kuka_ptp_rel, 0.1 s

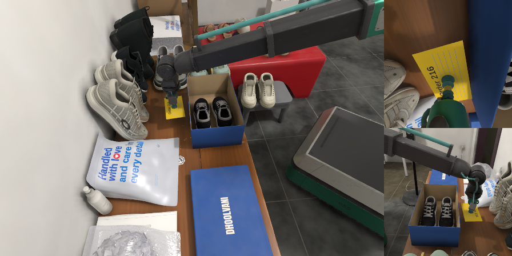R joints -36 74 208 208 0 -74 79, 743 510 489, 0 1 -100, -67 -74 0, 0. Torso joints 432. Camera 239 917 1101, 46 -46 -76, -75 -66 -6

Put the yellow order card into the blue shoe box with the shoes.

PTP_REL {A1 -0.07, A2 1.24, A3 -4.4, A4 -4.3, A5 -0.01, A6 -1.21, A7 0.76}
